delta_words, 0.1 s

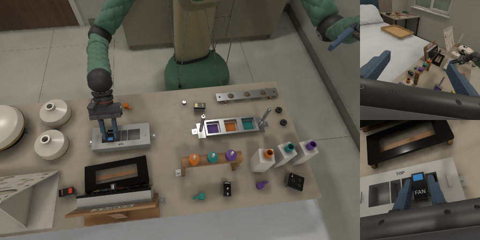R -263 790 362, 8 72 -69, -99 0 -12, 31. L 422 408 388, -78 18 -60, -60 5 79, 110. Camera 835, 0 88 48, 100 0 0

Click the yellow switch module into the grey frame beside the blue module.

R right 1 up 5 away 1 tipaway 0 open 7 L right 1 up 1 away 2 tipaway 0
